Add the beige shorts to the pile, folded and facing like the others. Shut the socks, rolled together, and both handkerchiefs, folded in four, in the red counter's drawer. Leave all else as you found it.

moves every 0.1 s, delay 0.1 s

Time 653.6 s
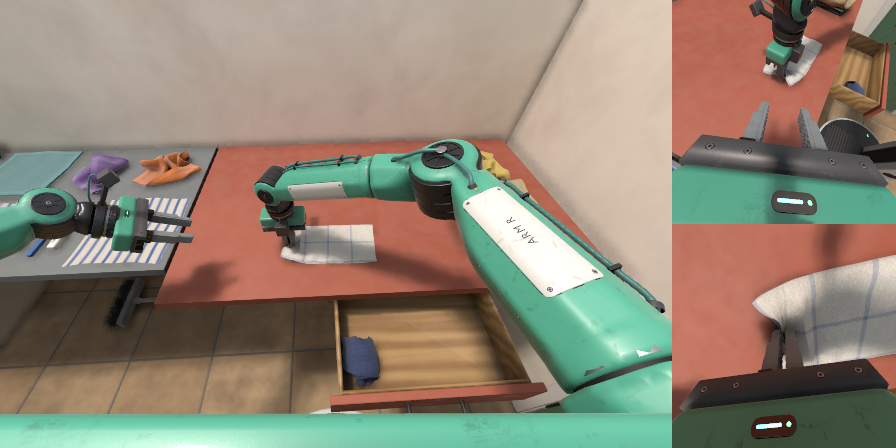C548 R468656369505600500600495501005e545568331 L421616347576557531537500407041e339561250 E500548

R503495499
R503489500500500501500
R504484500500500502495
R507480499500500503500e512488503
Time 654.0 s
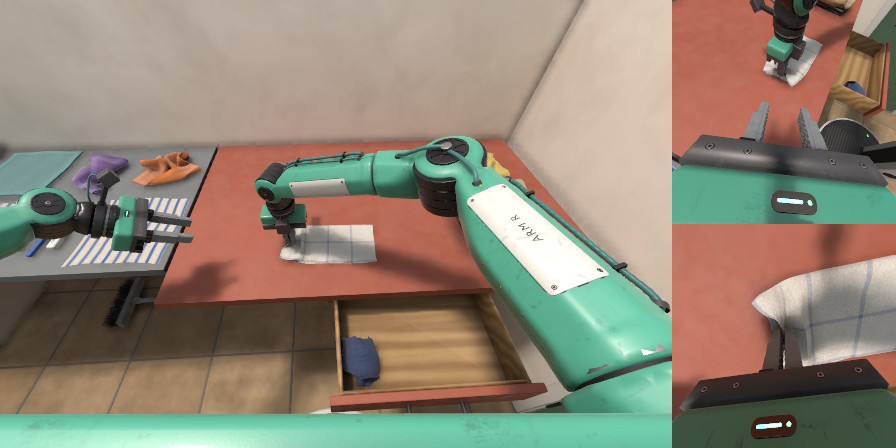C548 R469654368504600500600496501004e546566331 L421616347576557531537500407041e339561249 E500548

R509478498500500505500e517486504
R512478499500500506500
R514480499500500506500
R515481499500500506500
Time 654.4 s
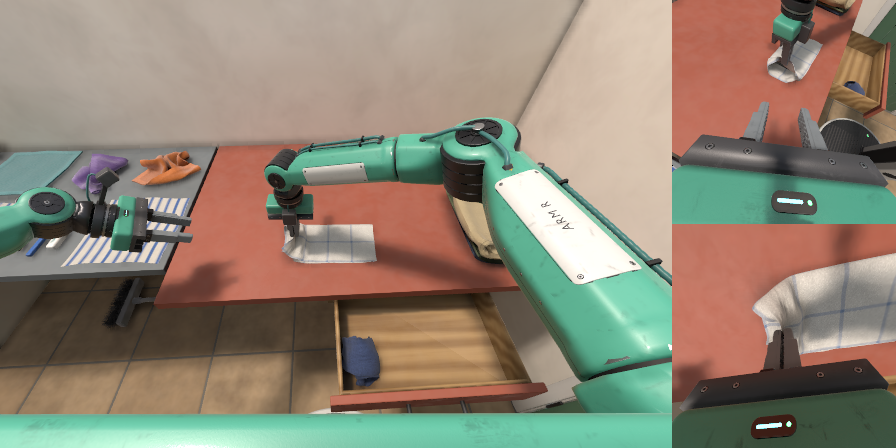C548 R473644368497600500600503501002e555560332 L421616347576557531537500407041e339561249 E500548

R516482500500500507500
R518484500499500507500
R519486499499500508500
R520488499500500508500e531498498
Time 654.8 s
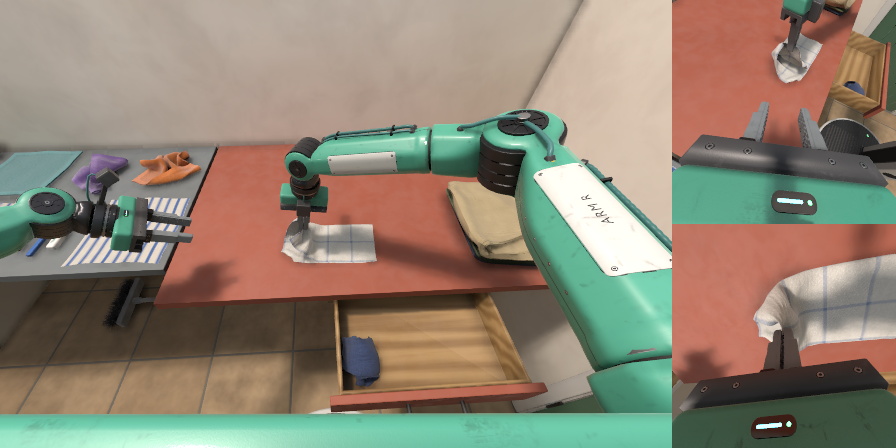C548 R480637369487599500599513501002e568557333 L421616347576557531537500407041e339561249 E500548

R521490499500500507500e531497496
R522492499500500508500
R522494499499500508500
R520494500499500507500
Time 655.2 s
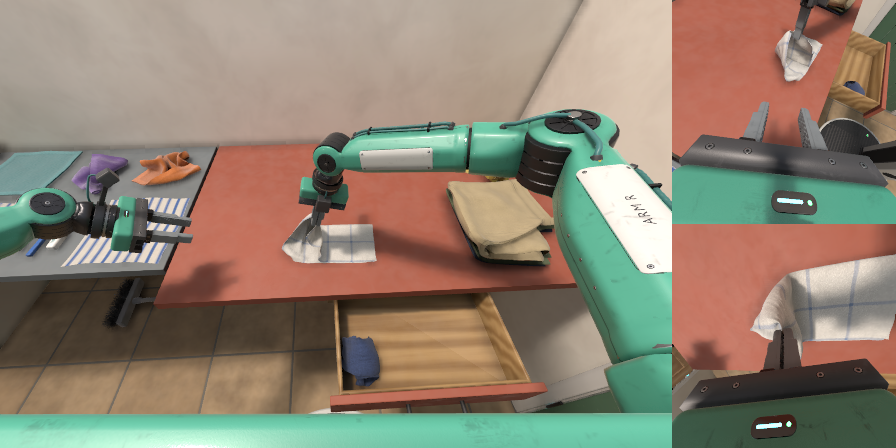C548 R489634368475597500597525501002e583556331 L421616347576557531538500407041e339561249 E500548

R516496499500500505500
R513498499500500504500
R509499499500500503500
R505499499
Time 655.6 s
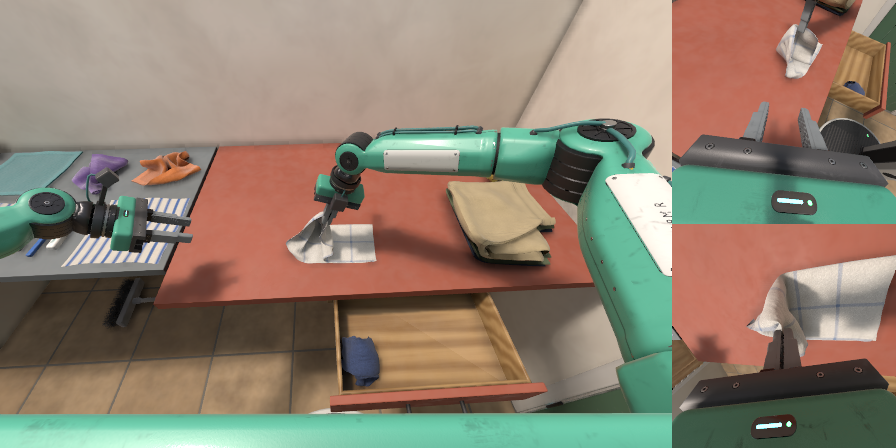C548 R495633369468595499595532501002e593558328 L420616347576557531537500407041e339561249 E500548

hold
hold
hold
R499499500500500499500
R496500499500500498500
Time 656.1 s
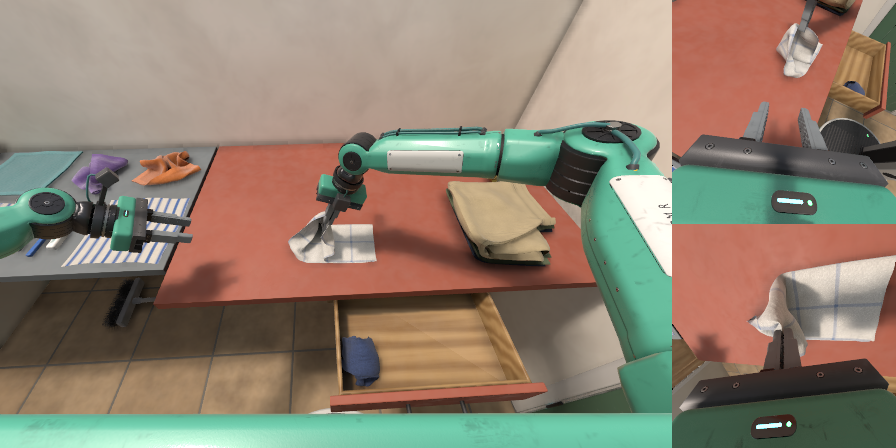C548 R495632369468595499595532501002e595558328 L420616347576557531538500407041e339561249 E500548

R491500499500500497500
R488500499501500495500
R486501499501500493500e471492507
R483502498500500492500
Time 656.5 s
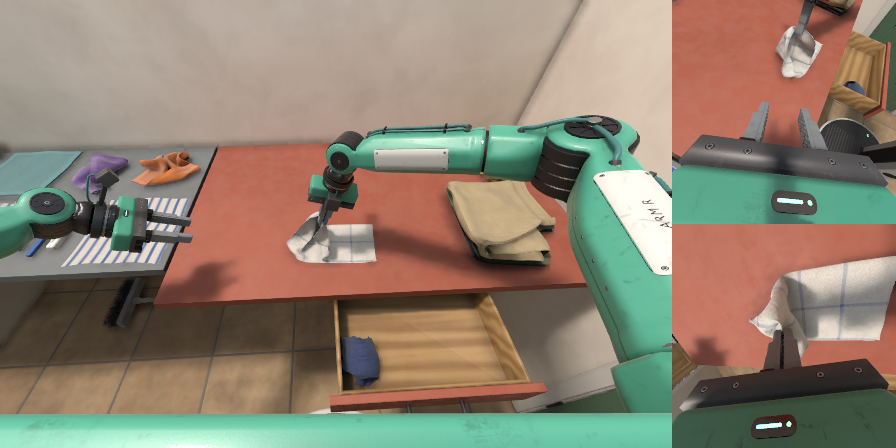C548 R491633369474597500597526501002e589557329 L420616347576557531538500407041e339561249 E500548

R482503498500500492500
R483504498501500492500
R483505499501500492500
R483506499500500492500
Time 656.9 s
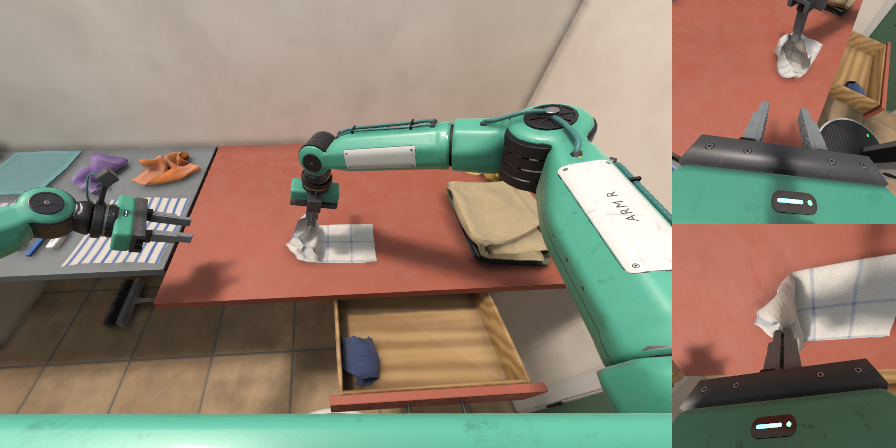C548 R483635368486599500599514501002e575555332 L421616347576557531538500407041e339561249 E500548

R483508498500500492500
R483509498500500491500
R485510498501500491500
R486511498501500492500
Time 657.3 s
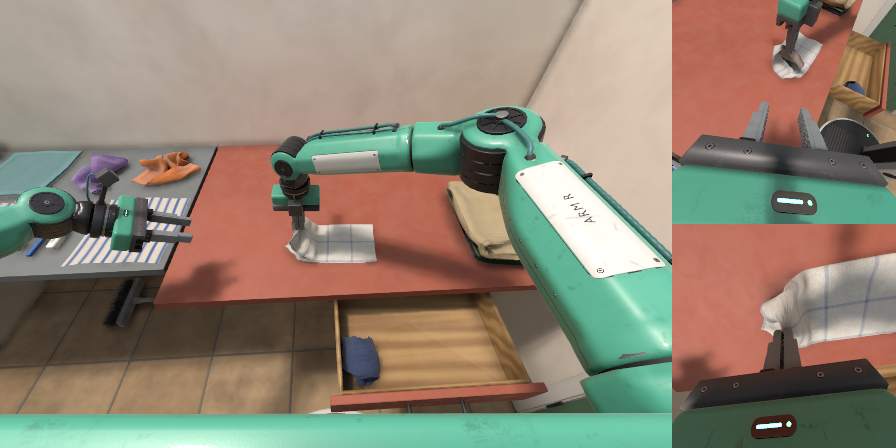C548 R476639368499600499600501501002e560556333 L421616347576557531538500407041e339561249 E500548

R487513499501500493500e465508496
R488515499500500494500e466509495
R490514499500500495500e471512495
R493513499501500496500
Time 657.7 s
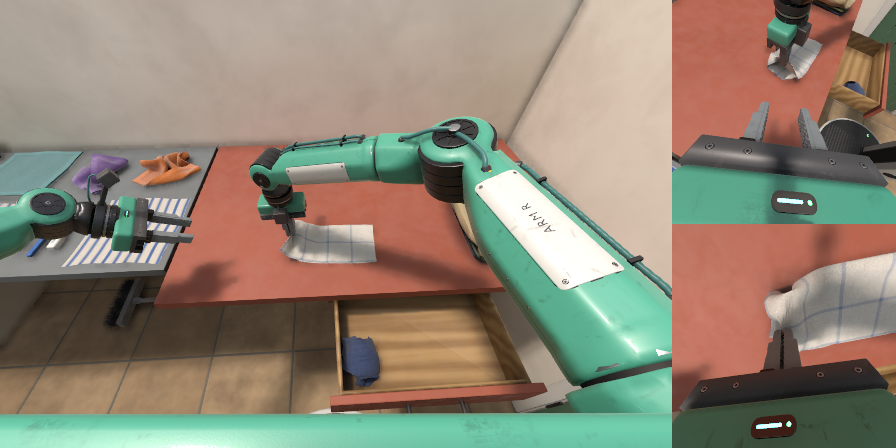C548 R470645368508600500600492501002e546559331 L421616347576557531537500407041e339561250 E500548

R496509499501500497500
R497506499500500498500
R499503498500500499500
hold
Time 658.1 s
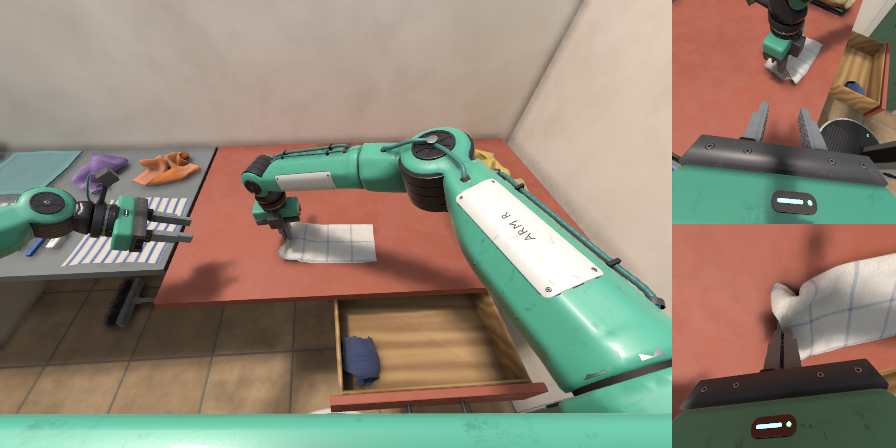C548 R467649368513599500599487501002e540562330 L421616347576557531537500407041e339561249 E500548

hold
hold
R500503499
R499506499500500500510
R498506499
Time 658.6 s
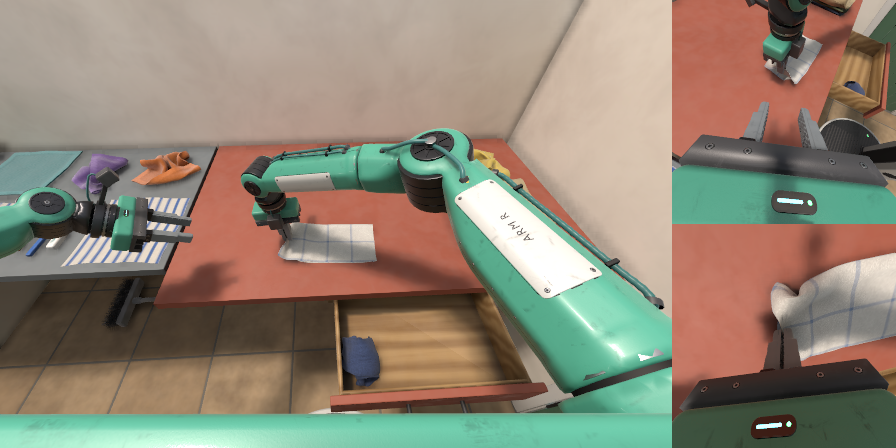C548 R467650368514599500599486501002e539563330 L421616347576557531537500407041e339561250 E500548

R497502500500500500518
R496498499500500502500
R495495498501500504517
R498491497501500504500
